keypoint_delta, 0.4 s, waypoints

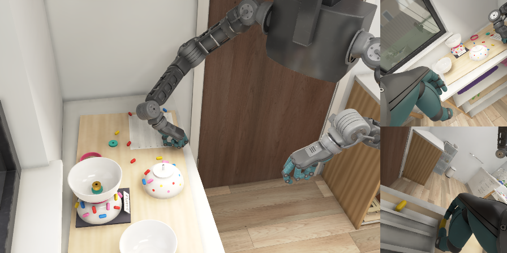R -13 1164 1292, 2 100 -1, 99 -2 -10, 11, tips 17 28 106, 18 64 108, 6 44 70, -10 41 62. L 359 870 852, 0 100 0, 98 0 20, 40, tips 15 -19 125, 23 -74 125, 6 -74 125, -10 -40 66. Base. Camera 1183, 3 63 78, 100 -4 0

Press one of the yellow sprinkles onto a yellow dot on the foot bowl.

R500492499504499499495500500t500501499i501497499m500500499r500500499 L500500500496499499505499501t500500499i500500500m500500500r500500500 B500500500
